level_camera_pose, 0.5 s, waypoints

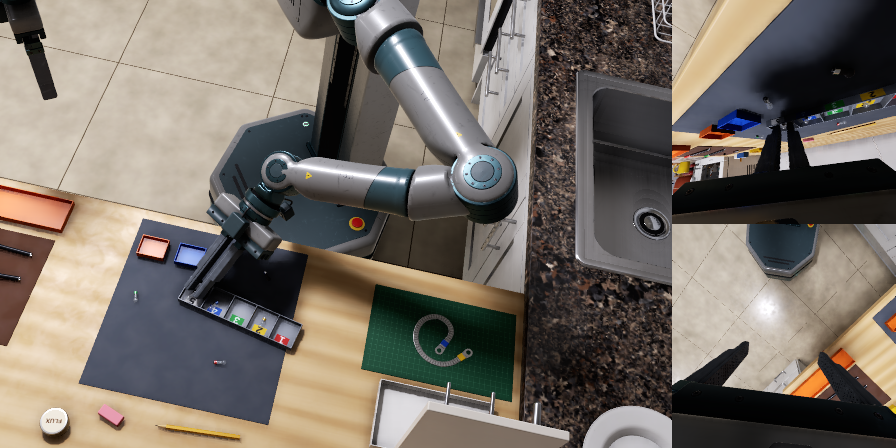R -415 1016 924, 0 100 0, 40 0 -91, 128. L -107 1169 569, -55 60 -58, 73 0 -69, 12. Camera 1188, 10 85 52, 99 -12 0
R396754481500600500540500409128 L473792392445560442573500431012

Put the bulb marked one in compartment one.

L473790392445560442573500431010
